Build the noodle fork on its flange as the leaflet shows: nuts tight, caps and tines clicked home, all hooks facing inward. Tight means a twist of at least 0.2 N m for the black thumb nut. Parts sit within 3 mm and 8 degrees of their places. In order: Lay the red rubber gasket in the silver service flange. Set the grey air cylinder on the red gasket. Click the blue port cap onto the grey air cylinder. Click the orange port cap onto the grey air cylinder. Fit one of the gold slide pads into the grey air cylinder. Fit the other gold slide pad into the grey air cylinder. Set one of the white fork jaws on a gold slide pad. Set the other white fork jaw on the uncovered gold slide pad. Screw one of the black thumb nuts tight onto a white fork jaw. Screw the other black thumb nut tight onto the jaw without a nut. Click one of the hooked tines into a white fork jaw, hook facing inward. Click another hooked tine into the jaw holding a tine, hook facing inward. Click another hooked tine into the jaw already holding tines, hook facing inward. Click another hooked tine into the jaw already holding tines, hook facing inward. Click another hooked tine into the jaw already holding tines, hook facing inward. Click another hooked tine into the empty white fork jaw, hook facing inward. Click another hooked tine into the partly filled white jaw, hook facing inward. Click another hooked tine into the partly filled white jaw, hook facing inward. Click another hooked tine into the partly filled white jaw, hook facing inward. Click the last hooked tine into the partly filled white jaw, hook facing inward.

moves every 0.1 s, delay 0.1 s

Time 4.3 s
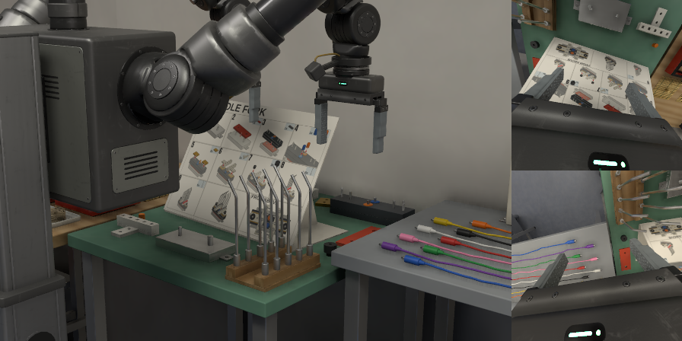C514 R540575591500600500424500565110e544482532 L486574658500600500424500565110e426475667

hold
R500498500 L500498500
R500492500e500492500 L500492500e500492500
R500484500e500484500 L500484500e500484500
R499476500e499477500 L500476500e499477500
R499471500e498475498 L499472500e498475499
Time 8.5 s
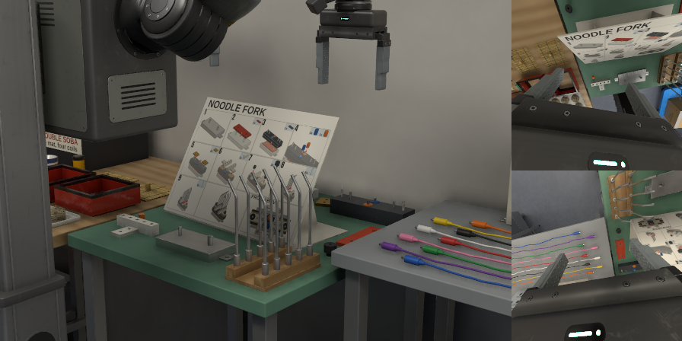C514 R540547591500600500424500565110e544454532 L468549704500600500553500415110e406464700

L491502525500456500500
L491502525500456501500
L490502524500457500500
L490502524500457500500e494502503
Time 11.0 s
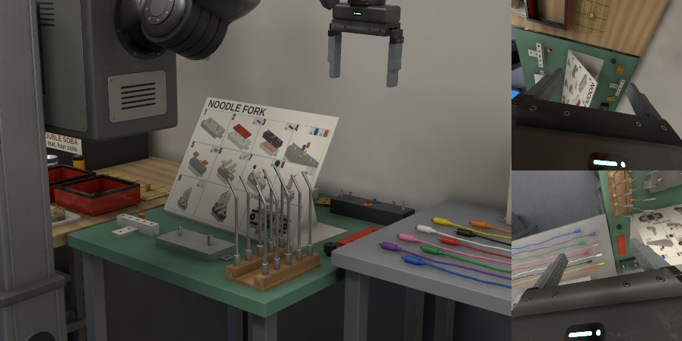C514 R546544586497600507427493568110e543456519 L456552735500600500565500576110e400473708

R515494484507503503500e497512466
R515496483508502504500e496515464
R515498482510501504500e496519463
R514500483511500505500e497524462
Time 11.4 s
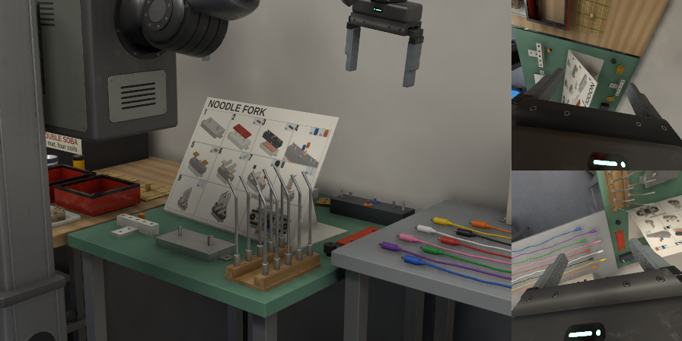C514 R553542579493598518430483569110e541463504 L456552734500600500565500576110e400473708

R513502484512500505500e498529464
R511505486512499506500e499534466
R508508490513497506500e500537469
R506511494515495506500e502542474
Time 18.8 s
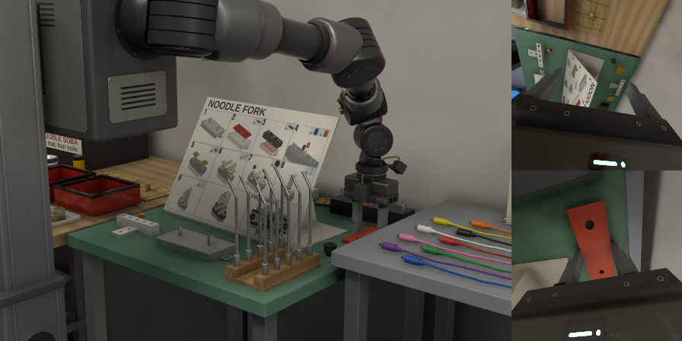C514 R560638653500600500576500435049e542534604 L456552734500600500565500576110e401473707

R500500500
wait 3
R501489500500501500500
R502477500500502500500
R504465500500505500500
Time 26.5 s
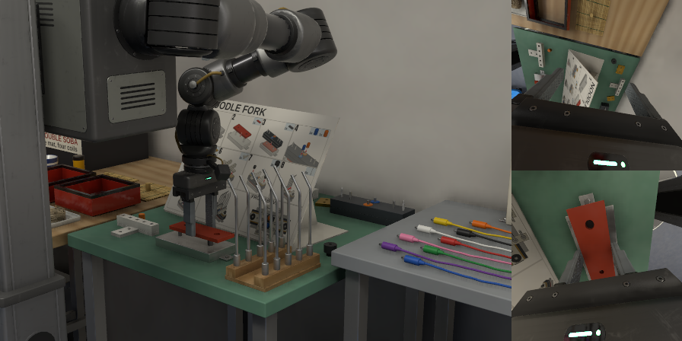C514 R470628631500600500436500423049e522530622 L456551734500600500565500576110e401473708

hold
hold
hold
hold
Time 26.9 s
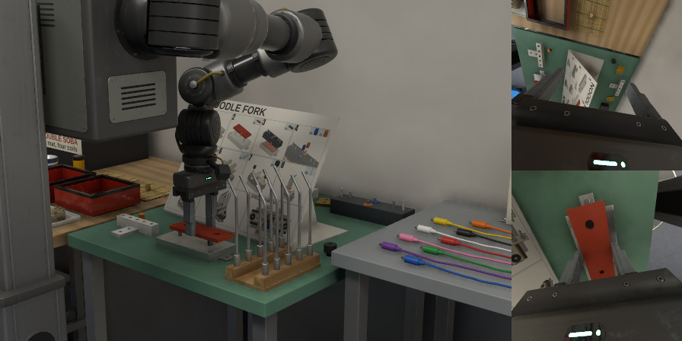C514 R470628631500600500436500423049e522530622 L456552735500600500565500576110e401473707

hold
R500498500
R500497500
R500496500
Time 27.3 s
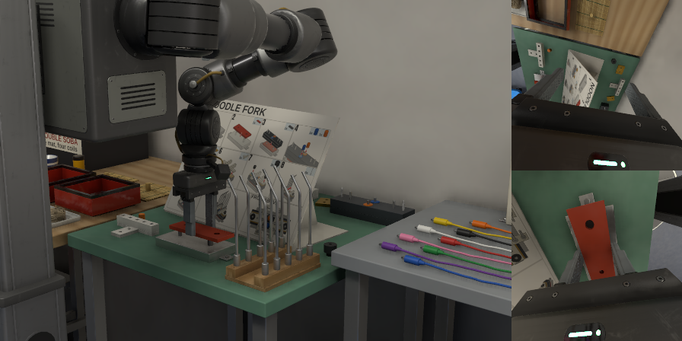C514 R470628631500600500436500423049e522529622 L456552735500600500565500576110e401473707

R500496499
hold
R500498500
hold
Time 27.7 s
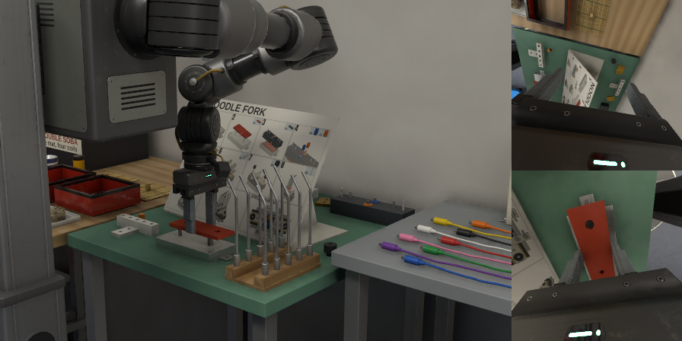C514 R470627631500600500436500423049e522528622 L456551734500600500565500576110e401473707

hold
hold
R500501500
R500502500
R500503499
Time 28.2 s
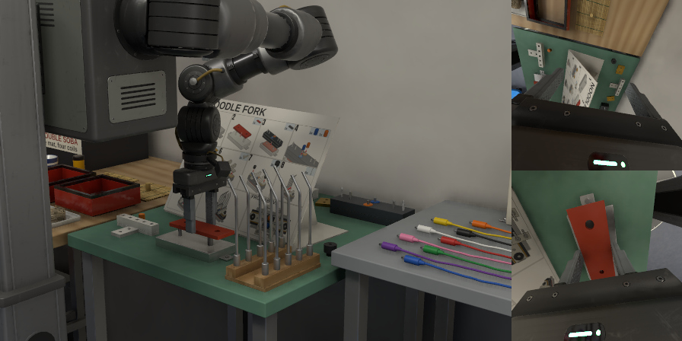C514 R470627631500600500436500423049e522529622 L456551734500600500565500576110e401473707

R500503499500501500500
R500503500
R500504500
R500505500
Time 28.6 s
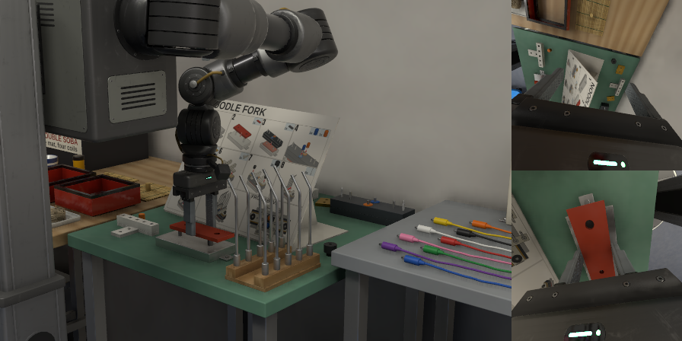C514 R470628631500600500436500423049e522530622 L456551734500600500565500576110e401473707

R500506500
R500508500
R500500500
hold
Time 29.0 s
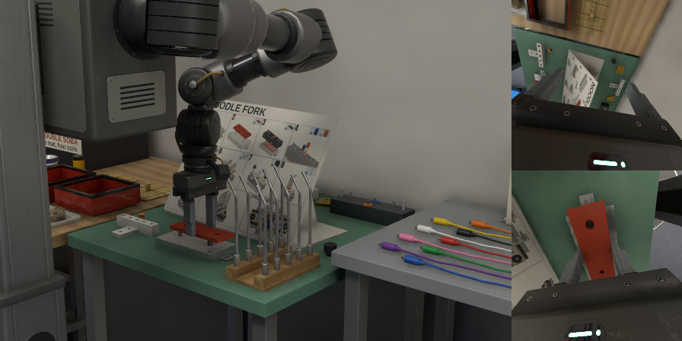C514 R470628631500600500436500423049e522530622 L456551734500600500565500576110e401473708

hold
hold
hold
hold
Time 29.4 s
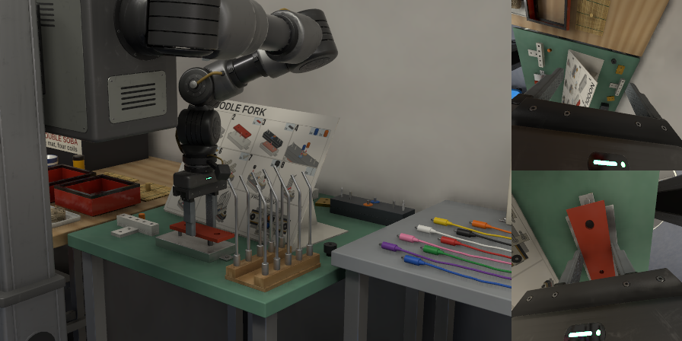C514 R470628631500600500436500423049e522530622 L456551734500600500565500576110e401473707

R500498499
R500497499
R500496500
R500496500
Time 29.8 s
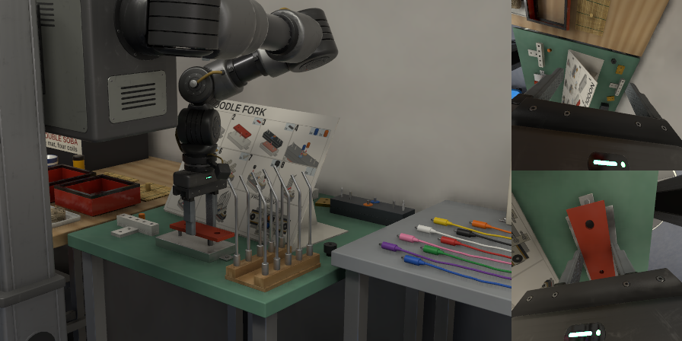C514 R470627631500600500436500423049e522529622 L456552735500600500565500576110e401473707

hold
R500498500
hold
hold
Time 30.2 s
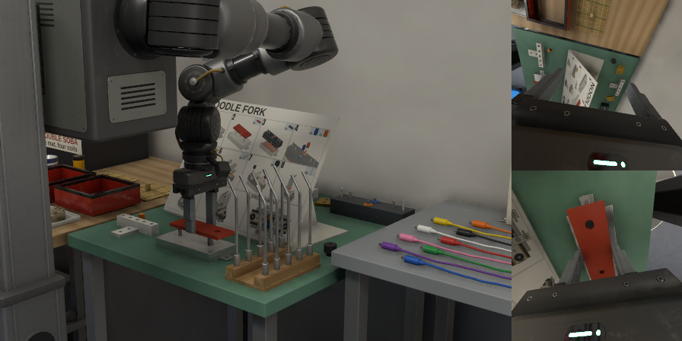C514 R470627631500600500436500423049e522529622 L456552735500600500565500576110e401473707

hold
R500501499
R500502499
R501503500
R501503500
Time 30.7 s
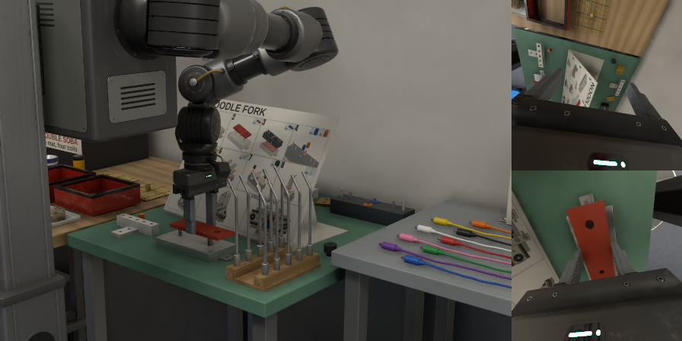C514 R470627631500600500436500423049e523529622 L456551734500600500565500576110e401473707

R500503500
R500504500
R500505500
R500506500
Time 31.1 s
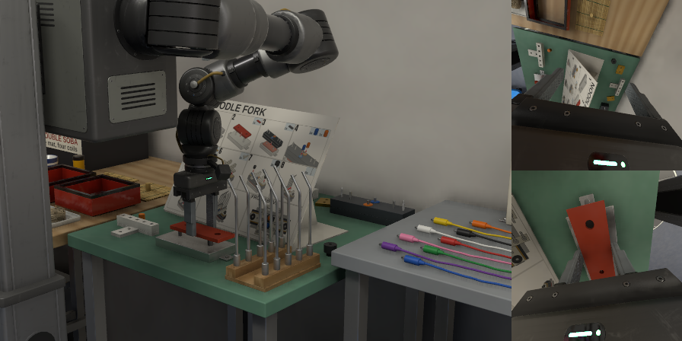C514 R470628631500600500436500423049e523530621 L456551734500600500565500576110e401473707

R500509500
R500500500
hold
hold
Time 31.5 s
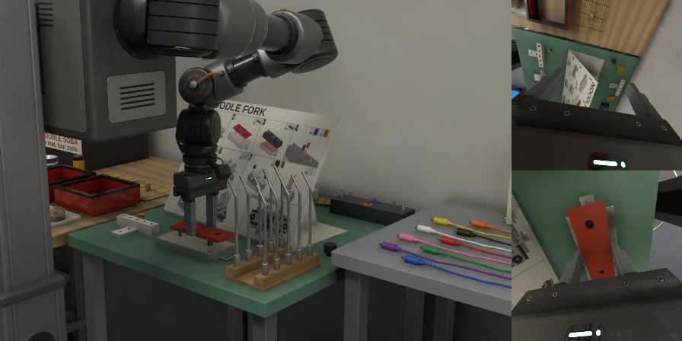C514 R470628631500600500436500423049e523530621 L456552734500600500565500576110e401473707

hold
hold
hold
R500498499
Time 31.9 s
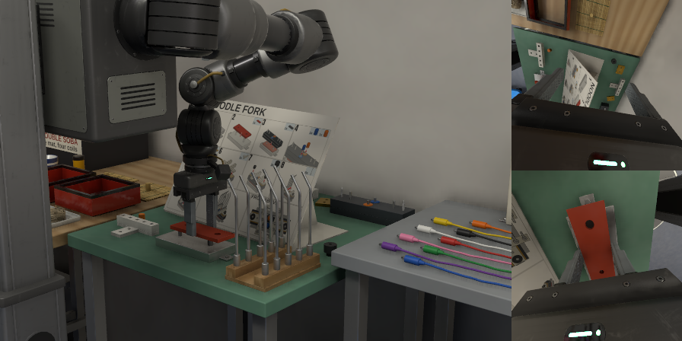C514 R470628631500600500436500423049e523530621 L456551734500600500565500576110e401473707

R500497500
R500496500
R500496500
hold
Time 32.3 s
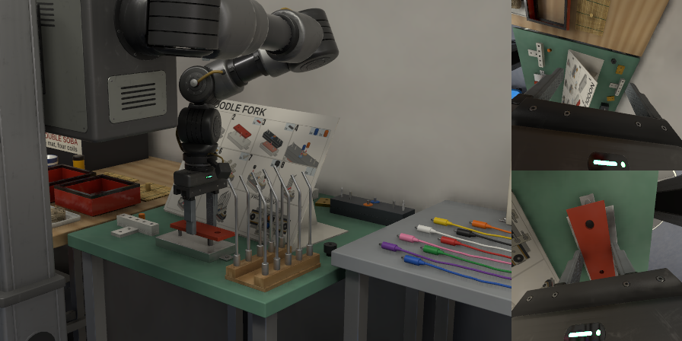C514 R470627631500600500436500423049e523529622 L456551734500600500565500576110e401473707

hold
hold
R500501500
R500502499
R499504499500499499500
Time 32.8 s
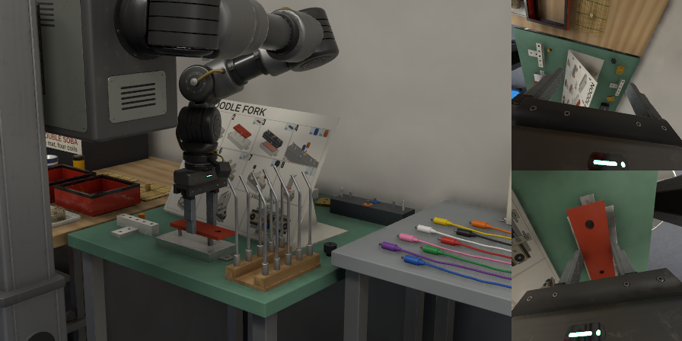C514 R470627631500600500436500423049e523529621 L456552735500600500565500576110e401473707

R499505500
R500506500500500500500
R500506500
R500508500
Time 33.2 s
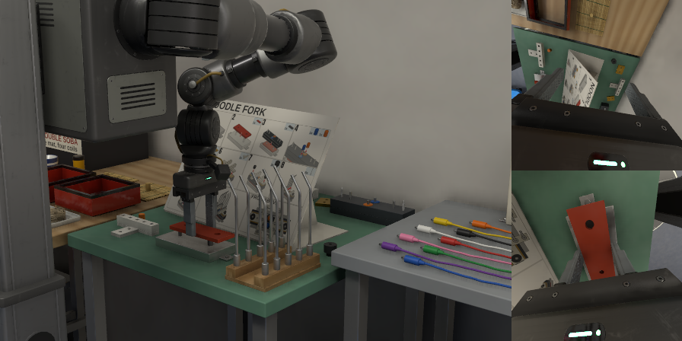C514 R470628631501600500436500423049e522530622 L456551734500600500565500576110e401473707

R500500500500500500500
hold
hold
hold
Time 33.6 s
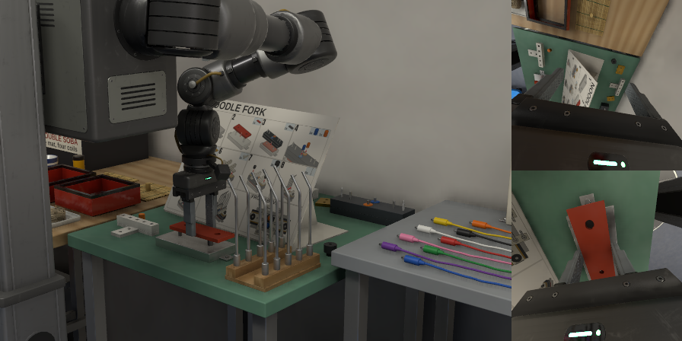C514 R470628631501600500436500423049e522530622 L456552735500600500565500576110e401473707

hold
hold
R496498503
R492497506500501501500
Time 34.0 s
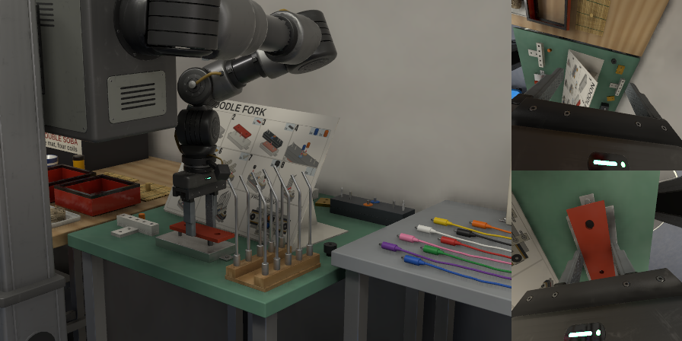C514 R469628631501600500436500423049e522530622 L456551734500600500565500576110e401473707

R491496508
R492497507
R495498504
hold
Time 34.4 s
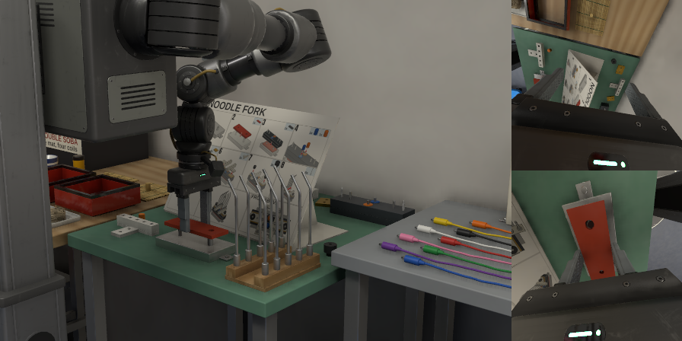C514 R466627634500600500436500423049e519530624 L456551735500600500565500576110e401473707

R500499500
hold
hold
R500501500
R500503501
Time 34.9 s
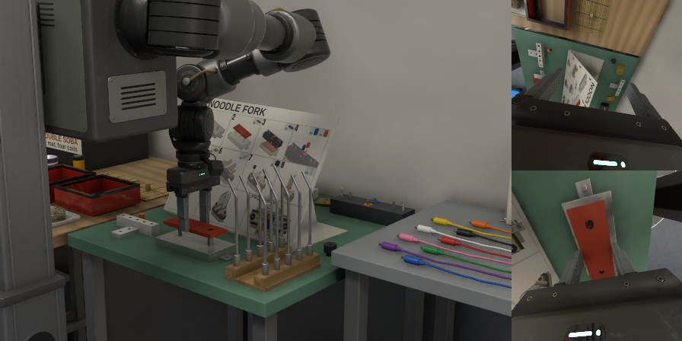C514 R466627634500600500436500423049e519530624 L456551734500600500565500576110e401473707

R500504500
R500505500
R500505500
R500505500
